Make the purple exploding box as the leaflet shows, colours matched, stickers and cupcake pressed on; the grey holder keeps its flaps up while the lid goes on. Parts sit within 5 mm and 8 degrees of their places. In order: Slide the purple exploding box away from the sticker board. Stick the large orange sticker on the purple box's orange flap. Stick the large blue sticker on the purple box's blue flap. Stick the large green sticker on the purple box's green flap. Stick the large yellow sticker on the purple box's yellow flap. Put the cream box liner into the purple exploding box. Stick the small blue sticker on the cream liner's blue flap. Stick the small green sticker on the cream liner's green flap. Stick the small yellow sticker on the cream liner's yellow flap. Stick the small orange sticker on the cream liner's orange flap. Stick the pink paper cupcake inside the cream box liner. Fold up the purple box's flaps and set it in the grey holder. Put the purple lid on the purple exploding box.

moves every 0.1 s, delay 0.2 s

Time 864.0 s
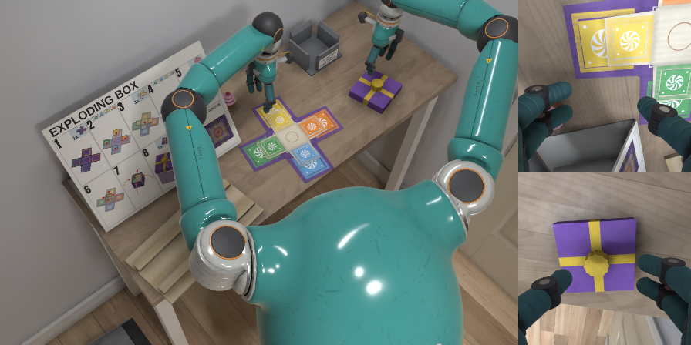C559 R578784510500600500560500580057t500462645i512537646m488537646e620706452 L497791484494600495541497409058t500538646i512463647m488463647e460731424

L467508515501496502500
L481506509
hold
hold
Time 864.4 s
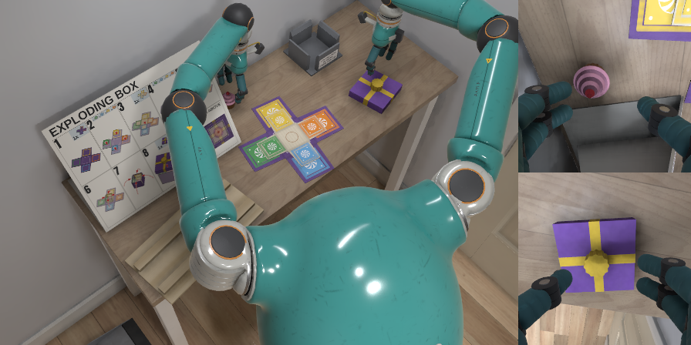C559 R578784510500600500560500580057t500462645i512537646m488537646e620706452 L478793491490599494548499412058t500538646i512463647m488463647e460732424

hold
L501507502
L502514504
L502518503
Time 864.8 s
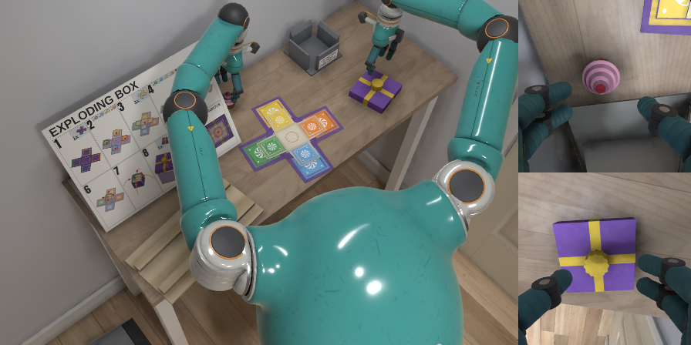C559 R578784510500600500560500580057t500462645i512537646m488537646e620706452 L476794492490599494548500412058t500538646i512463647m488463647e461732424

L501518502
L501519500
L500518500
L500514500
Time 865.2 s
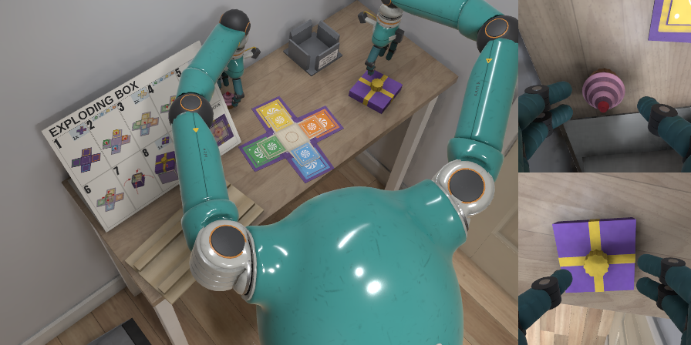C559 R578785510500600500560500580057t500462645i512537646m488537646e620706452 L477801493489599494548500412058t500538646i512463647m488463647e463736425

L500510500
hold
hold
hold
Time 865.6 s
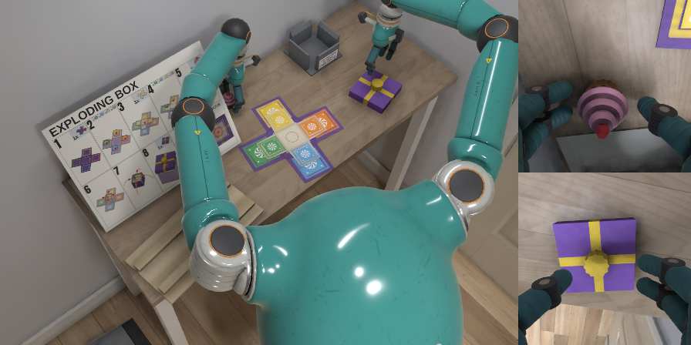C559 R578785510500600500560500580057t500462645i512537646m488537646e620706452 L477807493489599494548500412058t500538646i512463647m488463647e464739425

Lt500495500i500505500m500505500
hold
Lt500495500i500505500m500505500
Lt500494500i500505500m500506500
Lt500494500i500505500m500506500
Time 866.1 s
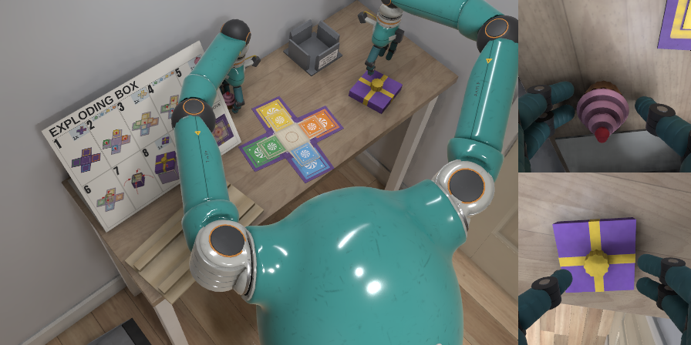C559 R578785510500600500560500580057t500462645i512537646m488537646e620706452 L477808493489599494548500412052t500535646i512466647m488466647e464740425

Lt500494500i500505500m500506500
Lt500494500i500506500m500506500
Lt500494500i500506500m500506500
Lt500499500i500506500m500501500
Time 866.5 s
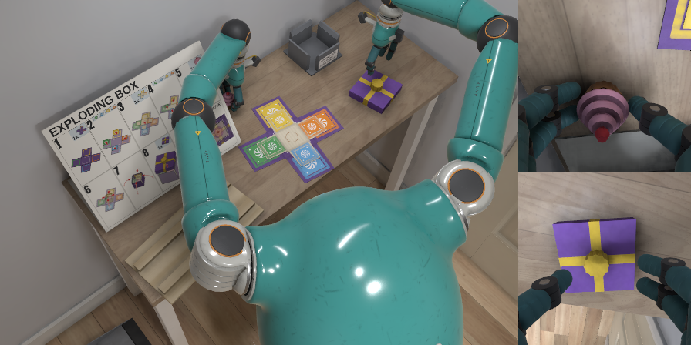C559 R578785510500600500560500580057t500462645i512537646m488537646e620706452 L477807493489599494548500412039t500529646i512472647m488473647e464740425

Lt500500499i500506500
Lt500495498i500502499m500505498
Lt500492498i500503499m500507498
Li500502499m500505499
L500500500t500494499
L500499500
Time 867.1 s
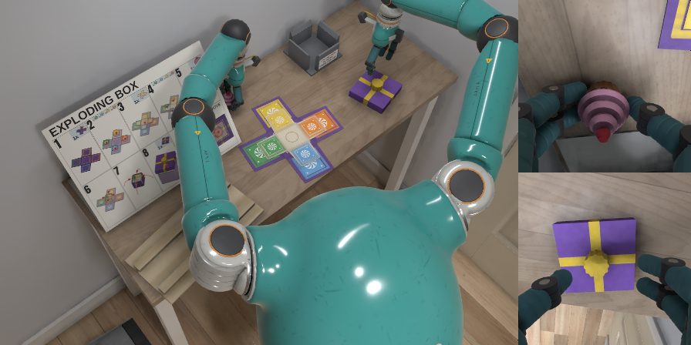C559 R578785510500600500560500580057t500462645i512537646m488537646e620706452 L477808493489599494548500412034t500526646i512476647m488475647e464740425

L500497500i500503499m500506499
L500493500
L500489500
L500486500
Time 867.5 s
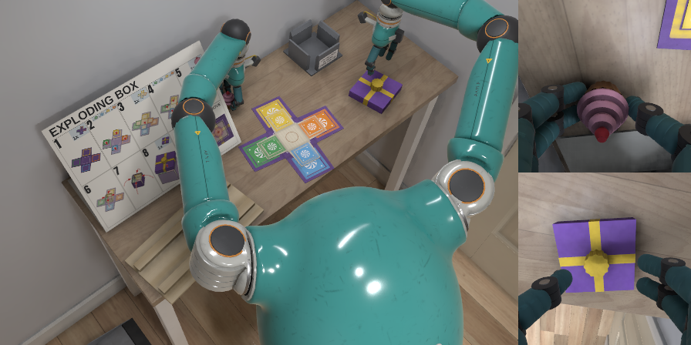C559 R578785510500600500560500580057t500462645i512537646m488537646e620706452 L477807493489599494548500412033t500526646i512476647m488474647e464739425

L500484500t500494499
L500487500t500494498
L500494500i500504499
hold
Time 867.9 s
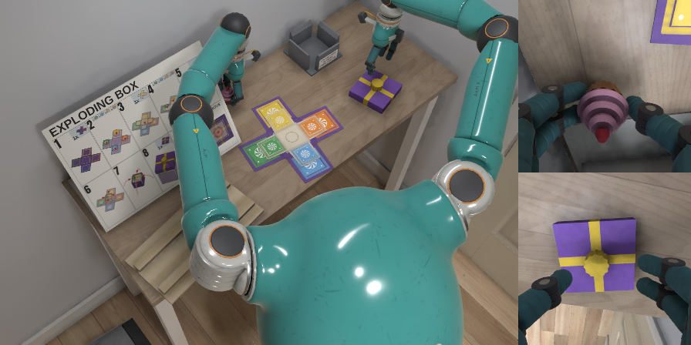C559 R578785510500600500560500580057t500462645i512537646m488537646e620706452 L477801493489599494548500412033t500526646i512476647m488475647e463736425

hold
L516498489t500494499
L532497479
L538498474t500493499
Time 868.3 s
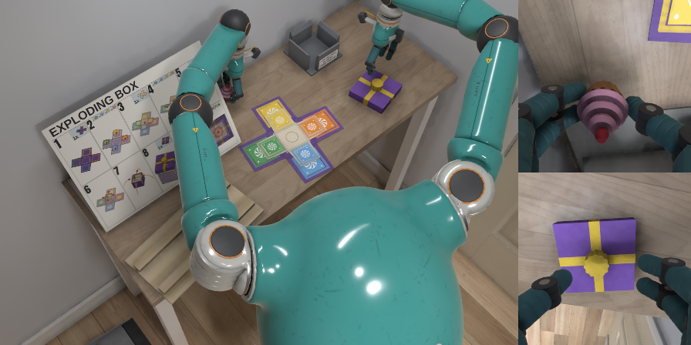C559 R578785510500600500560500580057t500462645i512537646m488537646e620706452 L477800493489599494548500412033t500525645i512476647m488474647e463735425

L540499474t500493498m500507498
L540500474
L540500474
L539500474500500500500
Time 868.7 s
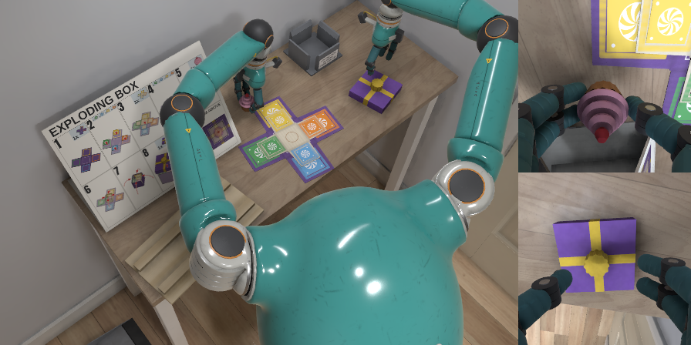C559 R578784510500600500560500580057t500462645i512537646m488537646e620706452 L493799483489599495548500412033t500525646i512476647m488474647e459734424

L538501475
L533504479
L526506484
L520508487
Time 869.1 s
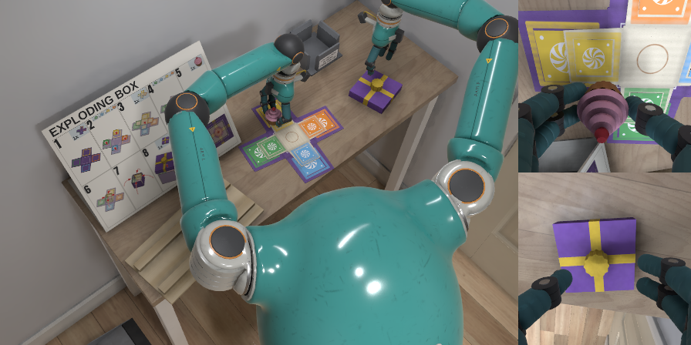C559 R578784510500600500560500580057t500462645i512537646m488537646e620706452 L511799472489599495548501412033t500525646i512476647m488475647e462734425

L515508490
L508505495
hold
L500500500
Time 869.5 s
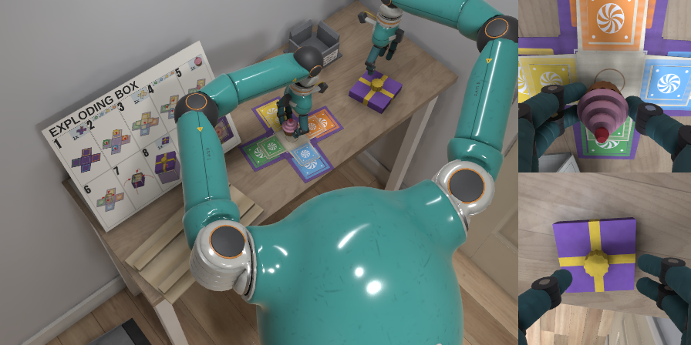C559 R578785510500600500560500580057t500462645i512537646m488537646e620706452 L520802466490599494548500412033t500525646i512476647m488475647e466736426

hold
L500501500
L500504499
L501508499
L501508499
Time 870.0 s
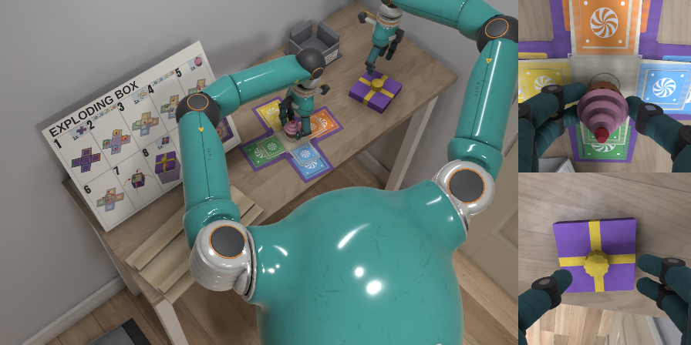C559 R578784510500600500560500580057t500462645i512537646m488537646e620706452 L521803465490599494548500412033t500525646i512476647m488475647e467736426

L500506500
L500505500
L500504500
L500503500
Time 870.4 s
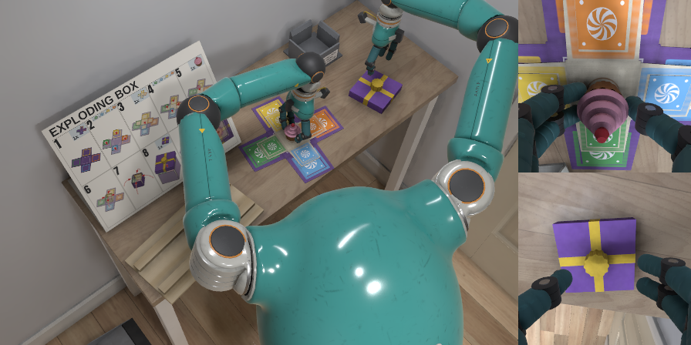C559 R578785510500600500560500580057t500462645i512537646m488537646e620706452 L521806465490599494548500412033t500525646i512476647m488475647e467738426

hold
L500501500
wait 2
Lt500497499i500502499m500503499
Lt500501500i500500501m500500501
Lt500502500i500498500m500499500
Lt500503500i500497500m500497500
Lt500503500i500496500m500496500
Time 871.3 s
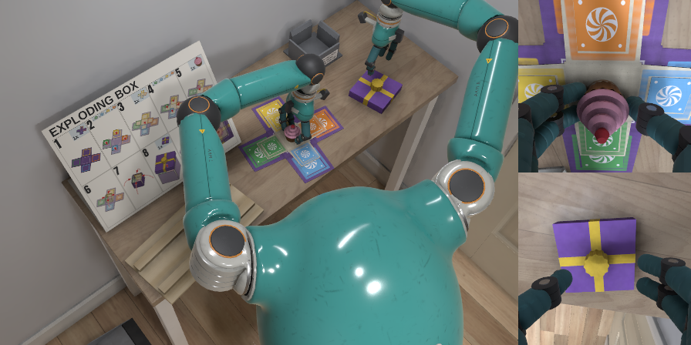C559 R578785510500600500560500580057t500462645i512537646m488537646e620706452 L521807465490599494548500412035t500527646i512475647m488473647e467738426

Lt500507500i500492500m500493500
Lt500509500i500490500m500492500
Lt500507500
Li500496500
hold
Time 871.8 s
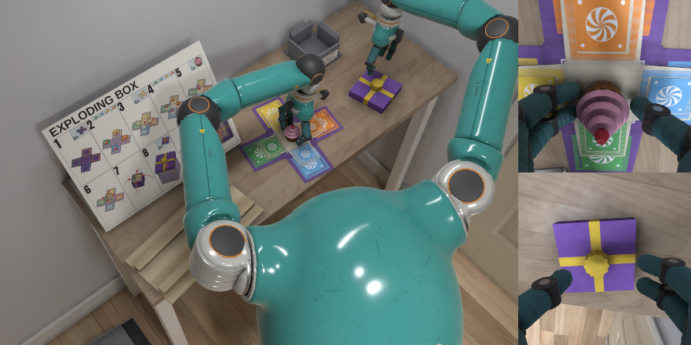C559 R578785510500600500560500580057t500462645i512537646m488537646e620706452 L521807465490599494548500412049t500533646i512468647m488467647e467738426

L500497500
L500492500
L500487500
L500482500
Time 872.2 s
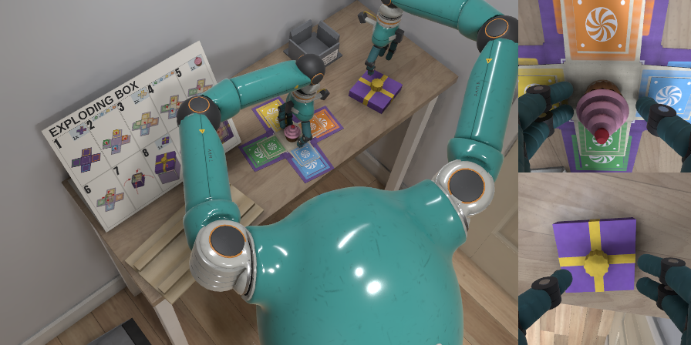C559 R578785510500600500560500580057t500462645i512537646m488537646e620706452 L521806465490599494548500412056t500537646i512464647m488464647e467738426

L500479500
L500478500
L500483500500500501500
hold
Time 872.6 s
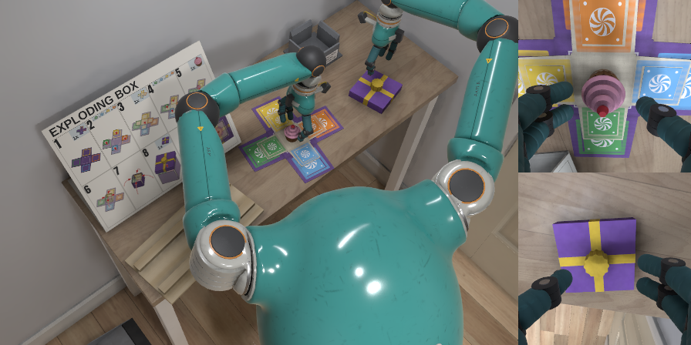C559 R578784510500600500560500580057t500462645i512537646m488537646e620706452 L521799465490599494548500412056t500537646i512464647m488464647e466734426

hold
L500500500
hold
R497501497499501501500t500508500i500492500m500492500 L497499498499496499500t500491500i500509500m500509500
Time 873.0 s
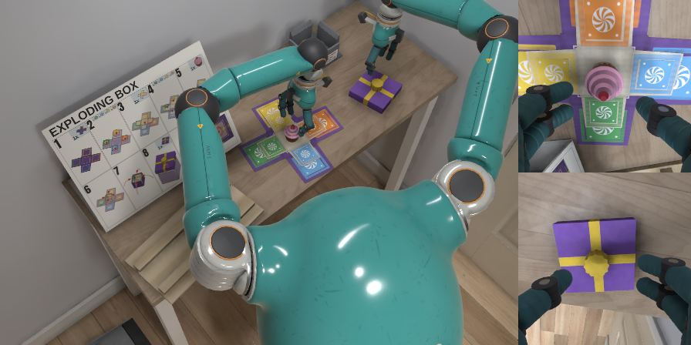C559 R578785510500600500560500580057t500462645i512537646m488537646e620706452 L521794465489599494548500412056t500537646i512464647m488464647e467732426

R491504492498502502500t500512500i500488500m500488500 L492498494498489497500t500488500i500512500m500513500
R486506489498503502500t500512500i500488500m500488500 L488497491498484496500t500488500i500513500m500513500
R485505487497504502500t500512500i500488500m500488500 L486496490498482496500t500494500i500505500m500505500
R485505487496505503500t500503500i500499500m500498500 L487497491498482496500t500493498i500506498m500506498
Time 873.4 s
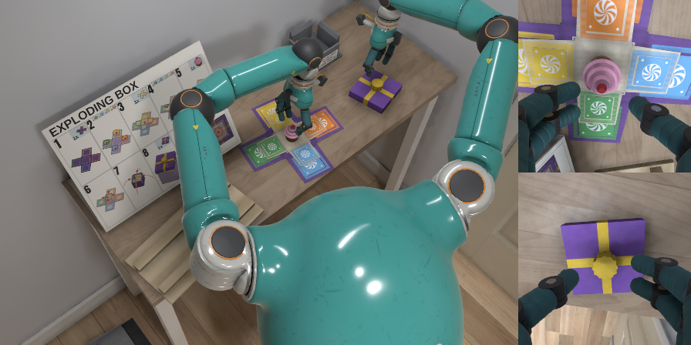C559 R575786507498600498562503579041t500471645i512529646m488529646e620707452 L519794463493599492558497418039t500528646i512473647m488473647e464732425

R486506487496505504500t500509497i500493498m500493498 L489498492498483496500t500496500i500504500m500505500
R486507487496505504500t500501500i500498500m500499500 L489499493498483495500t500495499i500504499m500505499
R486506487496505504500t500508498i500494499m500494499 L490500493499482495500t500489497i500509498m500509498
R485506488496505504500t500500501i500500501m500499501 L491502494500482495500t500499500i500501500m500502500
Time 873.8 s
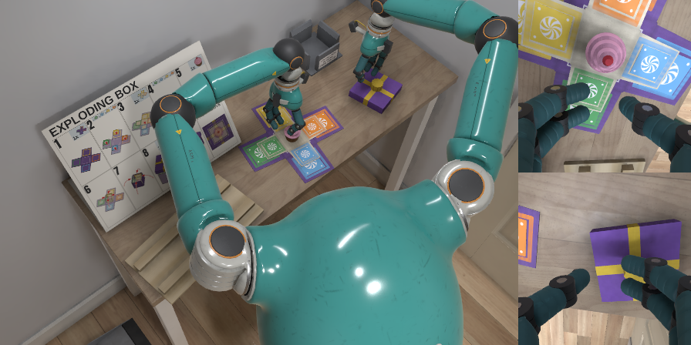C559 R569788501493600493567510574024t500480644i512521646m488521646e620707452 L514792459502599488577491437024t500521645i512479646m488480647e454733422

R485506488496505504500t500503500i500498500m500497500e497500501 L491502496500483495500t500493498i500506499m500506498
R486506487496505504500t500510497i500492498m500492498 L492503496500483495500t500504502i500498501m500497501
R486505487497505505500t500501500i500499500m500499500 L493503496500483495500i500498501
R486506487497505505500t500496502i500501501m500502501 L493504497501483495500e483501490
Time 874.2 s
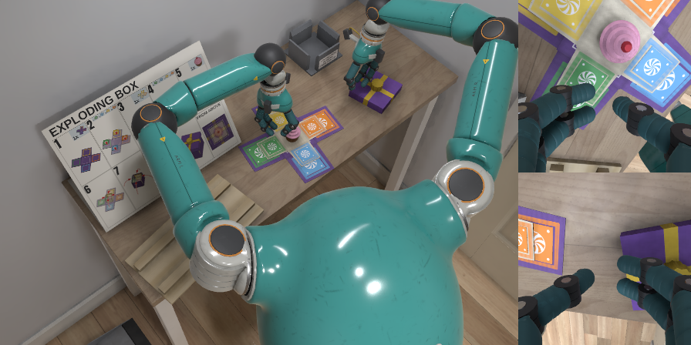C559 R562791496487598487572518567018t500483644i512519646m488518646e619708453 L510793457513599490590484460013t500515644i512485645m488485645e445735418

R486506487496506504500 L493503497501483495500
R485507488496506504500t500496501 L493504497501483495500
R485507487497505505500 L493505498501482495500
R486506487497505505500 L493505498501482495500
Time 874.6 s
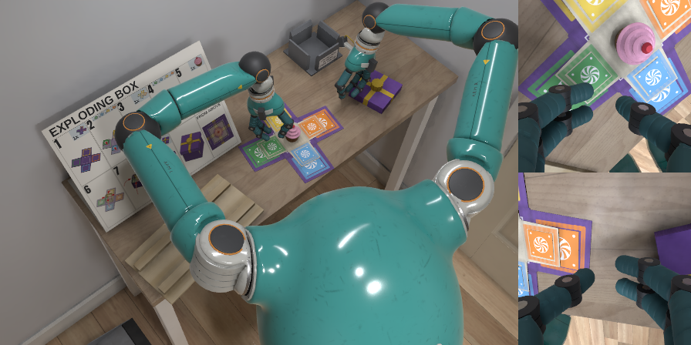C559 R556793490479596483576527560019t500482646i512518646m488518646e620709453 L507794455522597495596477485020t500519645i512482646m488482646e437736413

R487506488497505505500 L494504497501483495500
R486506488497505504500 L494504497501483495500
R487505488497504504500 L494505498502483496500
R488505489498503503500 L493505498502483496500
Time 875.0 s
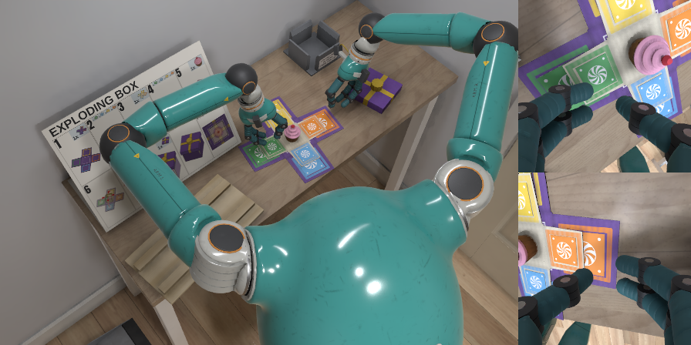C559 R549796484471594481578535553020t500481645i512518646m488518647e620711453 L505796455530595504595470510020t500519645i512482646m488482646e429738408

R489505490499502502500e496499501 L494505497501483495500
R490504491499501502500 L494505497501482495500
R490503491499501501500 L494505497501482495500
R492502494499501501500 L496503498501487496500
